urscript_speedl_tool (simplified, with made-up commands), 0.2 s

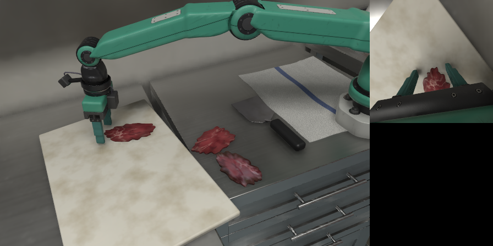R -257 475 632, -12 99 0, 3 0 100, 68. Camera 507, -5 60 80, 100 9 0

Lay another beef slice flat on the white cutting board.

speedl(in_tool([-0.050, -0.018, -0.126, 0.01, -0.05, -0.17]), a=5)
rq_move(97)
